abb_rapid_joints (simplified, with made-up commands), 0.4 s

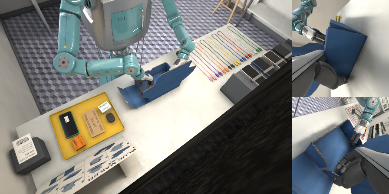R joints 65 37 -69 105 62 -67 -31, 492 -109 70, 25 -22 -94, 7 98 -20, 20, tips 15 29 124, 21 65 125, 4 64 125. L joints 21 25 -23 101 60 -51 -81, 517 111 20, 59 -14 -79, -1 98 -19, 4, tips 14 -35 124, 20 -53 125, 4 -55 126. Torso joints 265. Base. Camera 892 -429 890, -38 32 -87, 56 83 6
T_ROB_R: MoveAbsJ [64.5,37.2,-68.8,105.1,62.4,-66.7,-30.6], v10, fine, tool0;
T_ROB_R: g_MoveTo 20.1;
T_ROB_R: Set_thumb [15.1,29.3,124.4];
T_ROB_R: Set_index [21.4,64.5,125.3];
T_ROB_R: Set_middle [3.8,64.2,125.3];
T_ROB_L: MoveAbsJ [20.5,24.7,-23.5,101.4,60.0,-50.7,-80.9], v10, fine, tool0;
T_ROB_L: g_MoveTo 3.7;
T_ROB_L: Set_thumb [14.1,-35.5,124.1];
T_ROB_L: Set_index [20.0,-52.9,124.7];
T_ROB_L: Set_middle [4.2,-55.5,126.5];
Set_torso [265.1];
Set_base [0.0,0.0,0.0];

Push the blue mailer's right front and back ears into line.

T_ROB_R: MoveAbsJ [73.5,30.7,-75.3,108.6,59.6,-88.3,-16.7], v150, fine, tool0;
T_ROB_R: g_MoveTo 19.7;
T_ROB_R: Set_thumb [14.6,29.1,124.0];
T_ROB_R: Set_index [21.5,64.6,125.3];
T_ROB_R: Set_middle [3.8,64.3,125.3];
T_ROB_L: MoveAbsJ [20.0,24.7,-23.5,101.2,60.6,-49.4,-82.7], v10, fine, tool0;
T_ROB_L: g_MoveTo 0.0;
T_ROB_L: Set_thumb [16.0,-65.2,110.3];
T_ROB_L: Set_index [19.6,-37.0,116.6];
T_ROB_L: Set_middle [4.7,-45.3,121.3];
